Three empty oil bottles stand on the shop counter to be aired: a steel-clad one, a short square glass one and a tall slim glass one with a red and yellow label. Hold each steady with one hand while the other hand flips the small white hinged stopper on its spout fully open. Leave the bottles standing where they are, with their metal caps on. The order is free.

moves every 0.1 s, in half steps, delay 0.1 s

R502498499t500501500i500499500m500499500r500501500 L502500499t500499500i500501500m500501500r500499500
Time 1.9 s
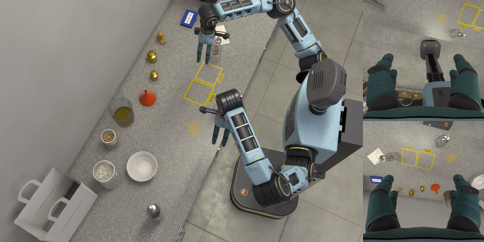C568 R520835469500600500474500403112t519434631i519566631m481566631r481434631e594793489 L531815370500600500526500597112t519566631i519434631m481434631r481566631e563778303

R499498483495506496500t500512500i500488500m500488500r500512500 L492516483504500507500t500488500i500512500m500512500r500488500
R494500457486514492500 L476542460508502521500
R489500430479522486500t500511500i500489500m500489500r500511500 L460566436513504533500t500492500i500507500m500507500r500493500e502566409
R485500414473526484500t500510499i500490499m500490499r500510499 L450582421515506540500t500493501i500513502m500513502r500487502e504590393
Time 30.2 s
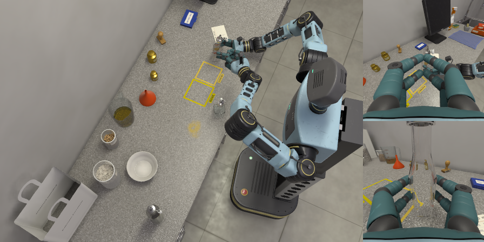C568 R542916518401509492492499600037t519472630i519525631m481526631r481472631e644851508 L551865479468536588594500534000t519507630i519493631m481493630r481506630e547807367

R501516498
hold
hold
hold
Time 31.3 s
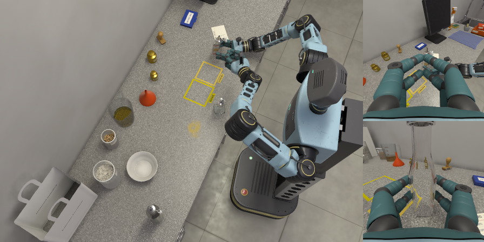C568 R541919519401509491491500600037t519472630i519525631m481526631r481472631e642855507 L551865479468536588594500534000t519507630i519493631m481493630r481506630e547807367

R503502497500500500500t500499500i500501500m500501500r500499500 L497502480497492497500t500509501i500492500m500492501r500508501
Rt500497500i500503500m500503500r500497500 L496504472495488494500t500515501i500485501m500486502r500515501
Rt500496500i500504500m500504500r500496500 L494508463493482494500t500514501i500485501m500486501r500515501
R507500498t500486500i500516500m500516500r500486500 L492510456492480491500t500509500
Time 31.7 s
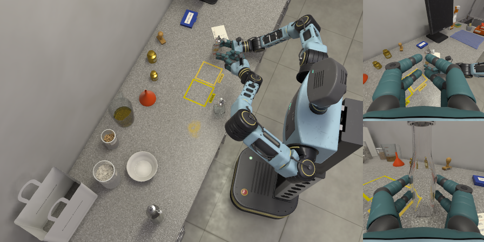C568 R541919519401509491491500600042t519469630i519528631m481528631r481470631e642855507 L550865476465538586593499538010t519514631i519488631m481487631r481512631e547806366

R525496499t500479501i500525500m500524500r500479500 L492510450490476491500
R548492499t500484501i500520500m500520500r500482500 L490512443488472490500
R578490489r500489500 L489512436486470490500
R599488475501500498500r500496500 L489514432485468487500
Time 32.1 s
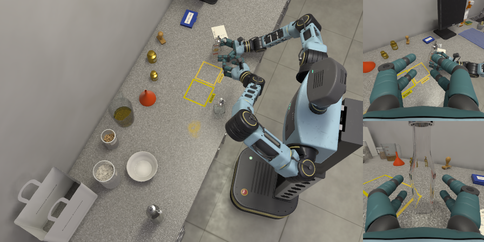C568 R544919519401509491491500600080t519451631i519547631m481547632r481453631e643854507 L549867469457544579587496549029t519523631i519478631m481477631r481523632e548803365

R593494440i500501500m500501500 L487514430485466487500
R570500404501498496500 L486516427484464485500
R537506373501498496500 L484518427484462485500
R514510360500496494500 L482518426484464485500
